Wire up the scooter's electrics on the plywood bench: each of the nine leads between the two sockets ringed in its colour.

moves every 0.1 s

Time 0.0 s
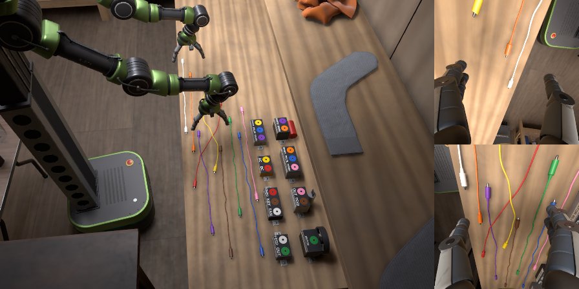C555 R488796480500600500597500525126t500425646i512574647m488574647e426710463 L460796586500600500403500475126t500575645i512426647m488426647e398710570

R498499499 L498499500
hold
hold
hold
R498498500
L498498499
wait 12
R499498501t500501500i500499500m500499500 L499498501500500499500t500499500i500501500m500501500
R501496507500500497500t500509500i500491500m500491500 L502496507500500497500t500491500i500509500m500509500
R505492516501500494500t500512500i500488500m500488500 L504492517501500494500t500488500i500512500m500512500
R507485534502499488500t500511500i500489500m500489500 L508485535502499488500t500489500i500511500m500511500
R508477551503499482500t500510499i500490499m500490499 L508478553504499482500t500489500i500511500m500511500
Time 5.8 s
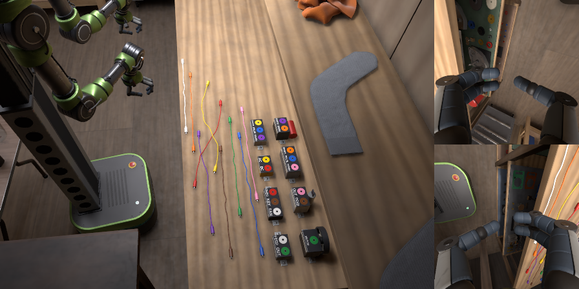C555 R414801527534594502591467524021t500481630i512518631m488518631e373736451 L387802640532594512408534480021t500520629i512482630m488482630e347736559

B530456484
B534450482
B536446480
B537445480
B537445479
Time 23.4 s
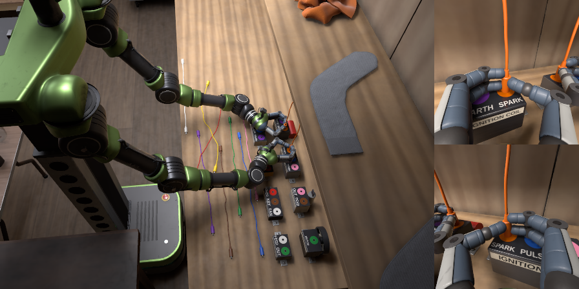C555 R575801454592500540540495408003t500491625i512510629m488512631e456762397 L572802481598501478478508403003t500510624i512490630m488488632e445764502

Rt500514490i500486491m500483489 L500499500t500486491i500515490m500517488
R500499499t500502500i500498498m500495496 L499499500t500498501i500503497m500505496
Rt500492504i500507501m500504499 Lt500508505i500494500m500495499
Rt500490505i500508501m500506499 Lt500510506i500492500m500494499
R500499500t500489505i500509501 Lt500510506i500492500m500494499
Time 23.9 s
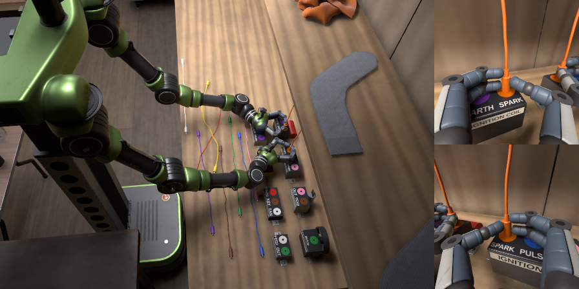C555 R575802454592500540540494408012t500485628i512514630m488515630e455763397 L572802481598501478478509403012t500515628i512486630m488485631e443764501

Ri500504501 Li500496500m500497500
Rt500499500m500501500 Lt500501500i500499500
Ri500499500 Lt500499499
hold
hold
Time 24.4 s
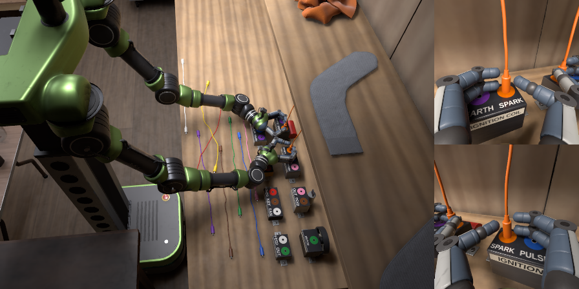C555 R575801454592500540540494408020t500481630i512518631m488518630e455763397 L573802481598501478478509403020t500519630i512482630m488482631e443764501

R499499499 Lm500501500
R499498499 L499498500
R497495498 L497495500
R495493498 L495493501
R493492497 L493491501
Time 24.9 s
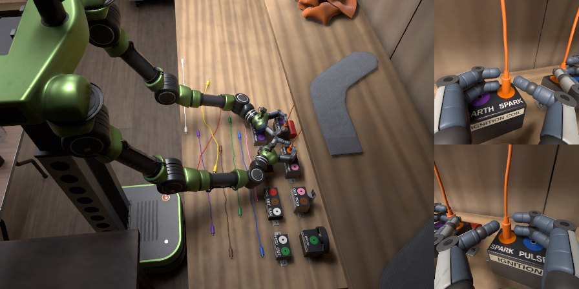C555 R575800454592500540540494408020t500481629i512518631m488518630e454764397 L572801481598501478478509403019t500519629i512482630m488483630e442765501

R490491496 L490491502
R485488493 L484488503
R478486490i500501500 L476486504t500501500i500499500m500499500
R468484486 L466484506
R458485482 L456484508499500500500
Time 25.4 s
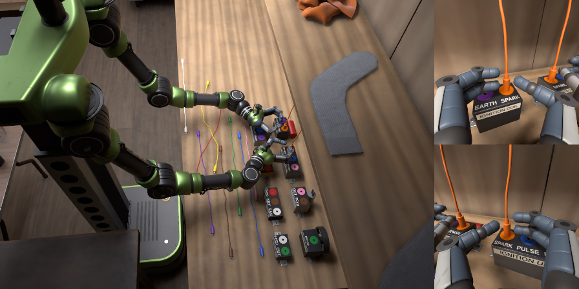C555 R569796451592501540540494408020t500481629i512518631m488518630e444768394 L566797483598501478478509403021t500520630i512482630m488482631e433769501

R450486478 L447486511
R444488476500499500500 L440487513
R441488474499499500500 L437488513499500500500
R440489474 L435489513
R441489474499500500500 L437489513499500501500
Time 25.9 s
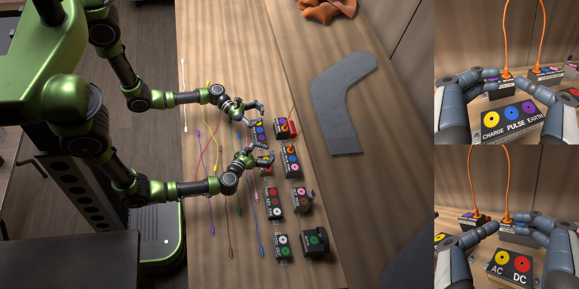C555 R548791442591501540540494409020t500481629i512518631m488518630e420774388 L544792488598501478478507403021t500520630i512481630m488482631e410775499

R444490476499501500500 L441489512
R455492480 L452491510
R467494486 L465493507500500500500
R480496492500500500500 L479496504
hold
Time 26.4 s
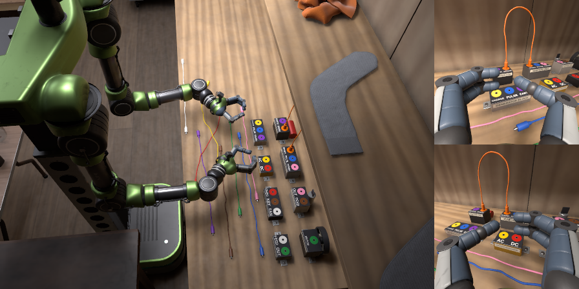C555 R531789435592502540540493409020t500481629i512518631m488518630e402775385 L526789492598502478478507403021t500520630i512481630m488482631e394775494

hold
hold
hold
hold
hold
R499498500 L499498500
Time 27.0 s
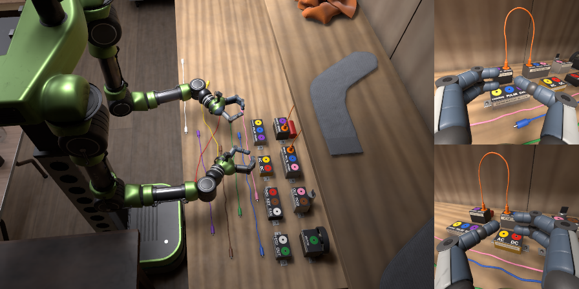C555 R530788434592502540540493409020t500481629i512518631m488518630e401775385 L525788492598502478478507403021t500520630i512481630m488482631e393775494

R499492500e500492500 L499492500e500492500
R499483500e500483500 L499483500e500483500
R499473500e500475500 L499473499e500475500
R499466500e500472500 L499466499e499472500
R499465500e500471500 L499465499e499471500
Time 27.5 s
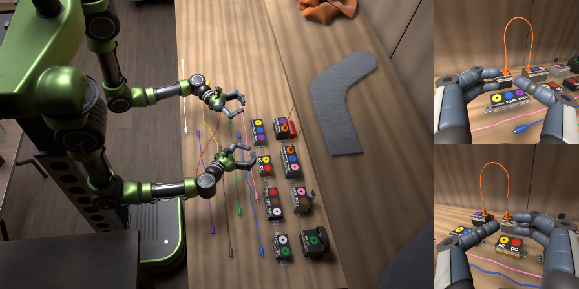C555 R531780434592502540540493409020t500481629i512518631m488518630e401769385 L525780492598502478478507403021t500520630i512481630m488482631e393769494

R499467500e500471500 L499467500e500471500
R499470499e500471500 L499470500e500471500
R499471499e500471500 L499471500e500471500
R499472499e500471500 L499472500e500471500
R499476500e501471500 L499476500e501471500
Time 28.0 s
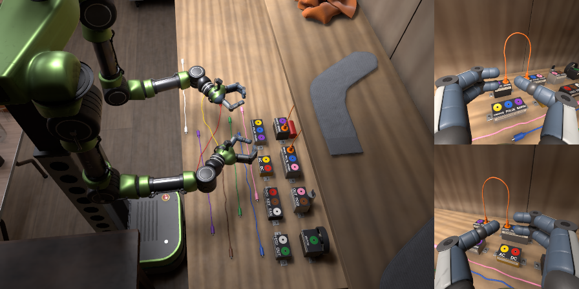C555 R531769434592502540540493409020t500481629i512518631m488518630e401757385 L525769492598502478478507403021t500520630i512481630m488482631e393758494

R499483500e501477500 L499483500e501477500
hold
hold
hold
hold
R499502493499501502500 L499502499503502502500
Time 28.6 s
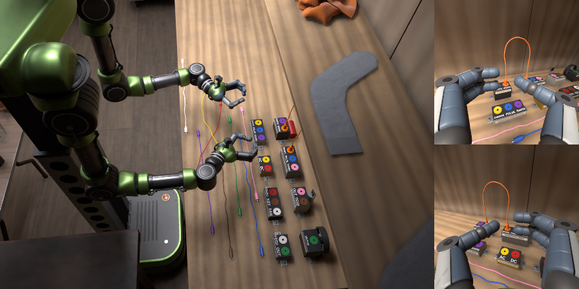C555 R531766434592502540540493409020t500481629i512518631m488518630e401752385 L525766492598502478478507403021t500520630i512481630m488482631e393752494

R499506485498501504500 L498506498506505504500
R498513470496502509500 L497513497512511507500
R498520457494504513500 L496520497517516510500
R498526445492506517500 L495527497521520514500
R498529438491508519500 L495531496524522516500
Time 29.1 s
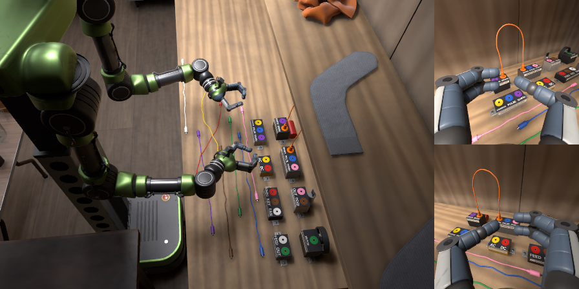C555 R530771423592515536538493408020t500481629i512518631m488518630e400752386 L524771490593515466463519409021t500520630i512481630m488482631e398752496

R498531434491509521500 L495532495527522518500
R498532433491510522500 L495532495528521518500
R499532432491512523500 L495532494529520519500
R499532432491514524500 L495532494529519519500
R499532432491515525500 L496532493530518519500
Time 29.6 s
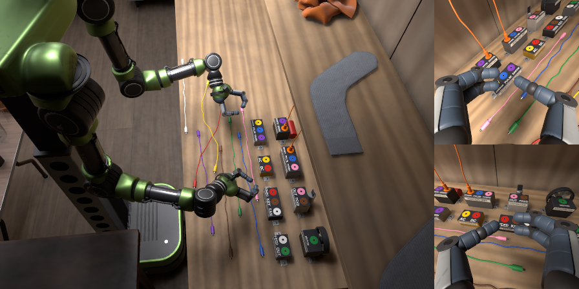C555 R530785397587545521527491404020t500481629i512518631m488518630e402752388 L522785488573551454434536434021t500520630i512481630m488482631e411751500

R498532432491517525500 L496532493531516519500
R499532432492518525500 L496533492532515518500
R499533432492520525500 L496533492533514518500
R500532431492522525500 L495533491534512517500
R499533431492523526500 L495533490535511516500
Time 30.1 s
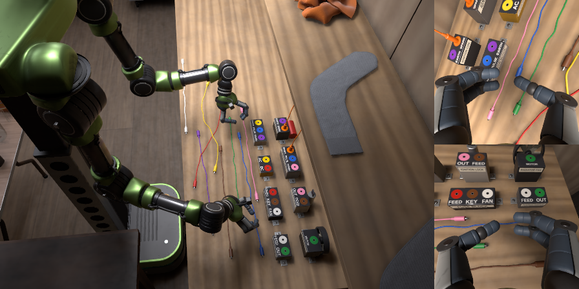C555 R529799370569573496508487401020t500481629i512518631m488518630e412752385 L520800485548582470414538467021t500520630i512481630m488482631e422749499

R500532433492524525500 L495533490535509515500
R500530438493523523500 L495531491533507513500
R500524450494519519500 L496525493527505510500
R499516463496515514500 L497518495520504506500
R499509479 L497510497512502504500
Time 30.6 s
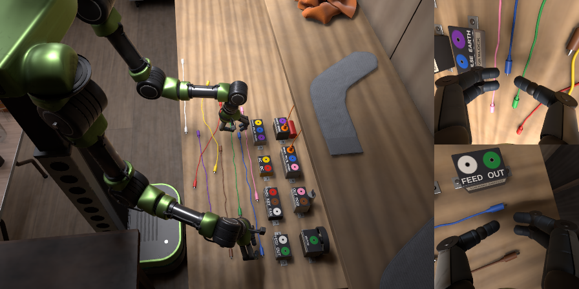C555 R529810346541587474485478404020t500481629i512518631m488518630e425751379 L519812482532595503406532490021t500520630i512481630m488482631e431747493

hold
hold
hold
R499499500
hold
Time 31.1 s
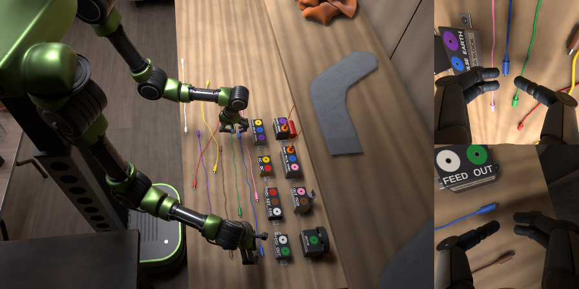C555 R529811344537589471482476404020t500481629i512518631m488518630e427750379 L518813482531595508405531492021t500520630i512481630m488482631e432746491

R502500500
R517503500
R532507499499500500500
R538511500
R533515501
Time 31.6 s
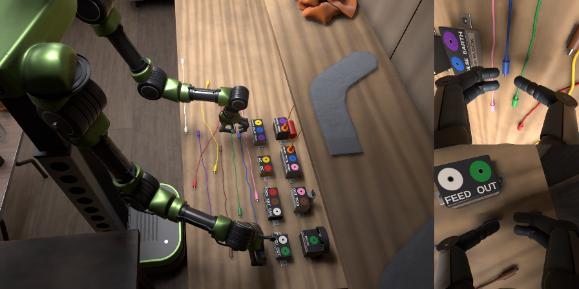C555 R538814343536588471482476405020t500481629i512518631m488518630e434748376 L518813482531595508405531492021t500520630i512481630m488482631e432746491

R522517502
R512517502
R505514502
R500511501
R494506500
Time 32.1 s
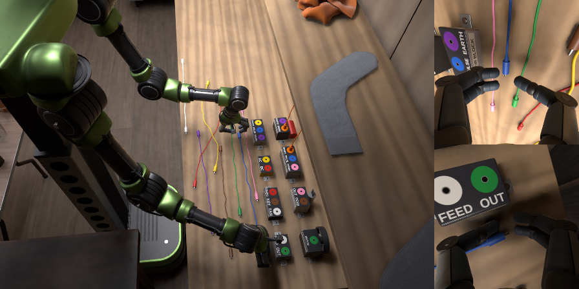C555 R542820344536588471482476405020t500481629i512518631m488518630e440746374 L518813482531595508405531492021t500520630i512481630m488482631e432746491

R489503499
R484501499
R481500499t500499500
R480500499
R480500499t500498501
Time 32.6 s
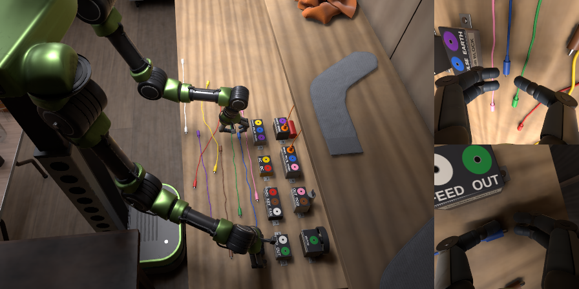C555 R536821343537588471482476405020t500481629i512518631m488518630e436748375 L518813482531595508405531492021t500520630i512481630m488482631e432746491

R485500499
R491499499
R496496500
R500491500
R501483501t500499501
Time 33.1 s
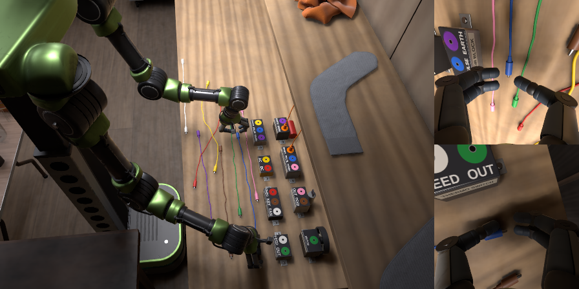C555 R534820343536588471482476405021t500480630i512518631m488518630e432749376 L518813482530595508405531492021t500520630i512481630m488482631e432746491

R501477501
R499480501498497500500t500501500
R498487502495492501500
R497494503491485502500
R496497503487477502500
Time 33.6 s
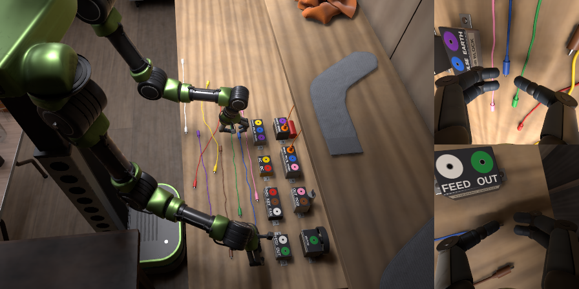C555 R534814343538587469491470405021t500480630i512518631m488518630e432749377 L518813482531595508405531492021t500520630i512481630m488482631e432746491

R495499504484471503500
R495499504483467504500
R495499505483465506500
R495498505483464507500
R495498504484464507500
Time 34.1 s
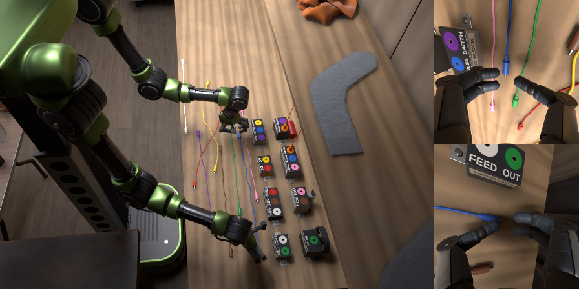C555 R533814345547583469534451420021t500480630i512518631m488518630e432749378 L518813482531595508405531492021t500520630i512481630m488482631e432746491

R495498504486464508500
R495498504487463509500
R495498504488463511500
R495498504490463512500
R495498504491463513500
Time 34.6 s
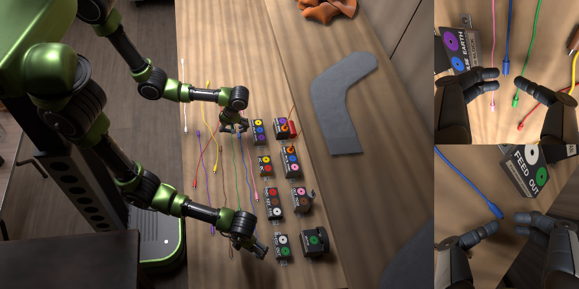C555 R531813346549585480573447456021t500480630i512518631m488518630e434748378 L518813482531595508405531492021t500520630i512481630m488482631e432746491

R495498504493463515500
R495498504494463516500
R496497504495465517500
R496497504496468517500
R497497503498474514500
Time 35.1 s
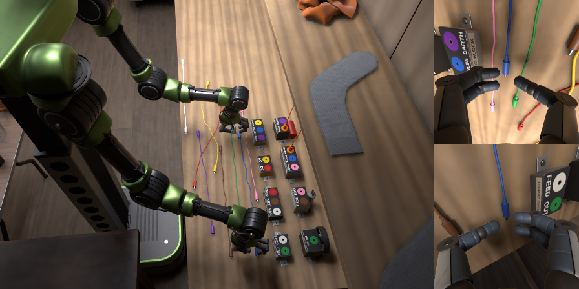C555 R529813348536593494593464500021t500480630i512518631m488518630e442746376 L518813482531595508405531492021t500520630i512481630m488482631e432746491

R497497502499481511500
hold
hold
hold
hold
hold
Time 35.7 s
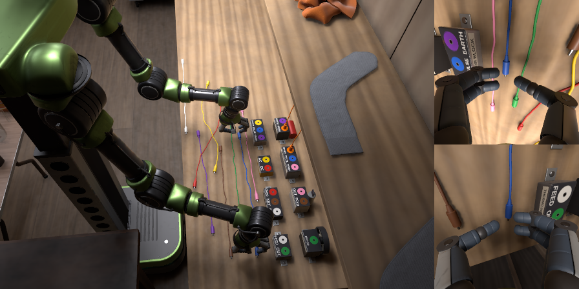C555 R529813348529596498595471512021t500480630i512518631m488518630e446744376 L518813482531595508405531492021t500520630i512481630m488482631e432746491

R504506504500504505500 L503506499499499506500
R508512507499508511500 L507512498499499511500
R510517508499511514500 L510517497498498515500
R510519507499511515500 L510519497498498515500
R507519506500509512500 L508518498498498513500
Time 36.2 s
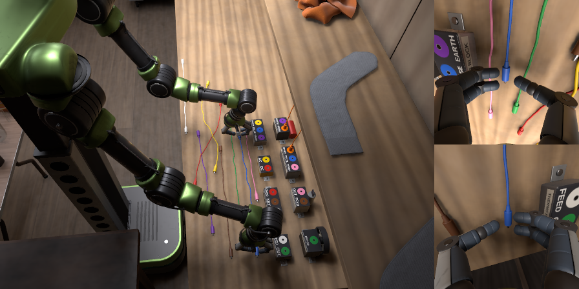C555 R531818350517598495598483503021t500480630i512518631m488518630e458738374 L521818481518598507402518491021t500520630i512481630m488482631e444741490

R503516504500507509500 L504516499499499511500
R499512503500505506500 L500513500499499507500
R498508502 L498509500
R498506502
Rt500498501
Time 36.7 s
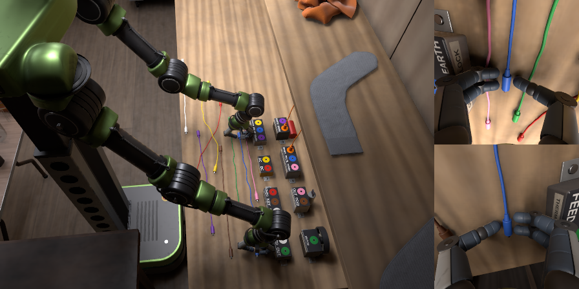C555 R532822351508600494600492496019t500482628i512518631m488518630e469730372 L521822481508599506401509489019t500518628i512481630m488482631e454734489

L500504500t500502502
R500504501500500500500t500502502i500496500m500496500 Lt500498502i500504500m500504500
Ri500495500m500495500 L500503500500500500500i500505500m500505500
Ri500495500 Lt500497502i500505500m500505500
R500503501t500502502i500495500m500495500 Lt500497502i500505500m500505500
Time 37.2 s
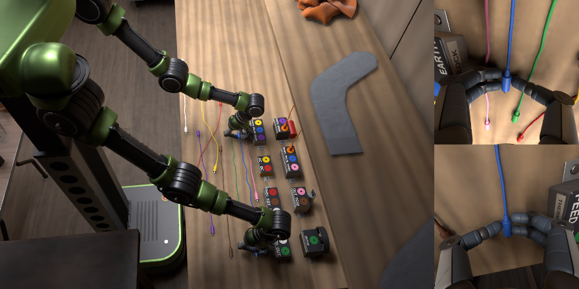C555 R532822351507600494600493496012t500485627i512514631m488514630e470729372 L521822481507600506401508489012t500515628i512485630m488486631e455734489

Rt500502502i500495500m500495500 Lt500497502i500505500m500505500
Rt500497502i500495500m500501500 Lt500502502i500505500m500500499
Rt500500501i500499499m500498499 Lt500499500i500501499m500502499
Rt500505498i500496497m500494497 Lt500494497i500504497m500506497
Rt500510495i500493495m500490495 Lt500489494i500507495m500510495
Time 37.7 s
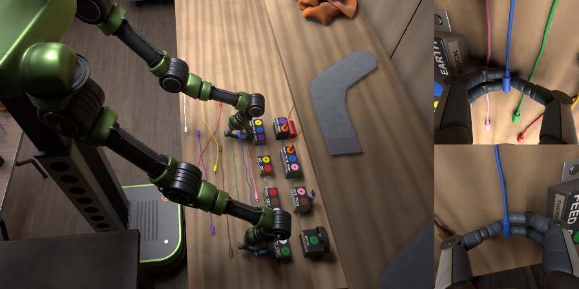C555 R532823351507600494600493496008t500486627i512511630m488512630e470729372 L521822481507600506401508489008t500513628i512488630m488488631e455734489

Rt500511494i500491495m500490495 Lt500489494i500509495m500510495
hold
Lm500511494
hold
hold
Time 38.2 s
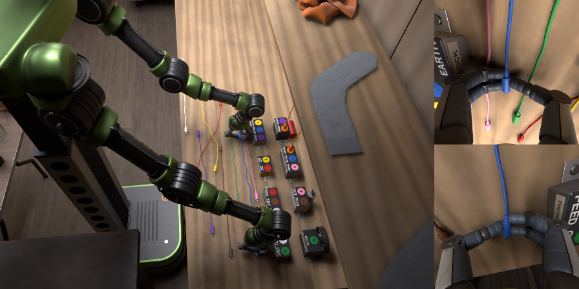C555 R532823351508600494600492496006t500488626i512510629m488512630e469729372 L522823481507600506401508489006t500511626i512489630m488488630e455734489

R499500501500500499500t500516490i500486492m500485491 L499500500500500499500t500485490i500514492m500516491
R498498501500500498500t500522482i500481487m500480486 L498498500500500498500t500479483i500520487m500521486
R498495502500500496500i500480487m500479486 L498495499501500495500t500478482
R497490502500500493500t500520484 L497490499501501493500m500522486
R496484504501500490500t500518487i500479486m500478485 L496484500500500491500t500480485i500521486m500522485
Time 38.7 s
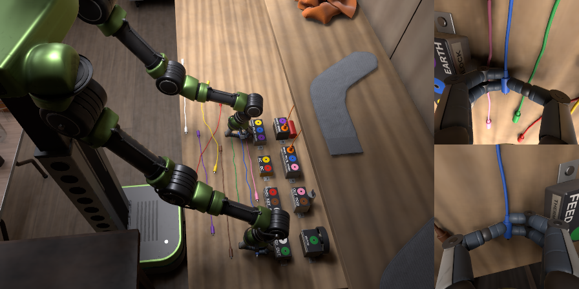C555 R533822351511599494599489496003t500491623i512511630m488512631e465733373 L522822480511599507401512489003t500509624i512489630m488488631e451737490

R494479507503500488500 L495480501497499489500
R495475513508502485500 L496476506490497488500
R496472519514503483500 L497473511482495487500
R497469525521504480500 L499470517475493486500
R497467530525504478500 L499468520471492484500
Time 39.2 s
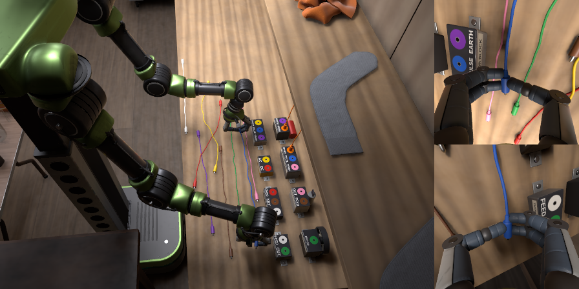C555 R532812358533594509594468489003t500491623i512511630m488512631e449743375 L521812483528595489405526480003t500509624i512489630m488488631e437744494

R497465533527504477500 L499467522469491481500
R497464536528504476500 L499467522468491479500
R497464538529505476500 L499466520469489478500
R497464540530506477500 L499466518470487477500
R498464542531508479500 L499467515471485478500
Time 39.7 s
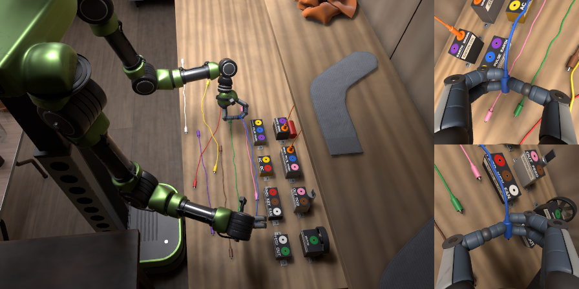C555 R532798373561570537579449467003t500491623i512511630m488512631e433749377 L522798490556572459419536454003t500509624i512489630m488488631e422749501

R498465543532510481500 L500468513471483478500
R498465544532511483500 L500468512472482479500
R498465546533511484500 L500468510472480479500
R497465551533511485500 L500468504474479478500
R497466557533511485500 L501468497474478478500
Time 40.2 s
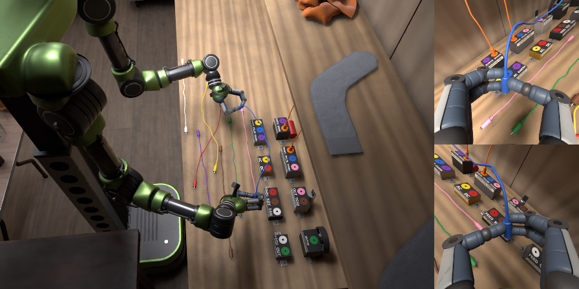C555 R532784391580536549561454435003t500491623i512511630m488512631e419751383 L523785493582536457445533423003t500509624i512489630m488488631e408752500

R496467563534512487500 L502468490475477479500
R496467568534512490500 L503468485476476481500
R495469567533513494500 L503470482477475484500
R495472563530512498500 L502472483479477488500
R495478550524509501500 L501479486483481493500
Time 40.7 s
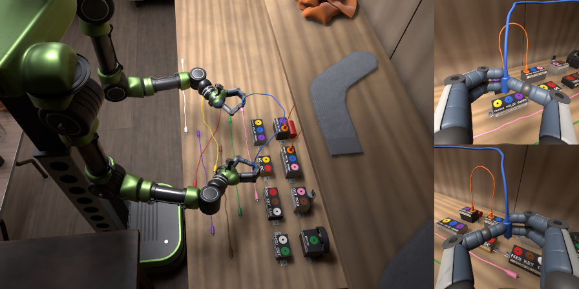C555 R532771416590507543543482412003t500491623i512511630m488512631e405752387 L525773488598506479479514403003t500509624i512489630m488488631e393752494

R496484536518506502500 L500485490488486496500
R498491521 L499492494493492498500
hold
L499498499
hold
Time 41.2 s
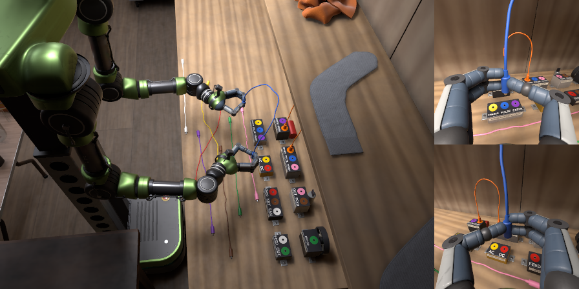C555 R531768423592503540540493409003t500491623i512511630m488512631e402752386 L525770486599502488488506401003t500509624i512489630m488488631e389751494

hold
hold
hold
hold
hold
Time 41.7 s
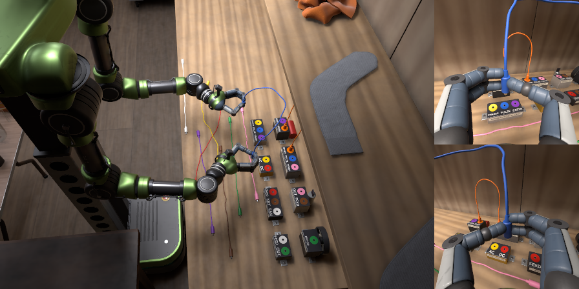C555 R531768423592503540540493409003t500491623i512511630m488512631e402752386 L525770486599502488488506401003t500509624i512489630m488488631e389751494

hold
R499503500e499504500 L499503500e500504500
R499511500e499511500 L499511500e500511500
R498520500e500520500 L499520500e501520500
R499529500e500526500 L499529500e501526500
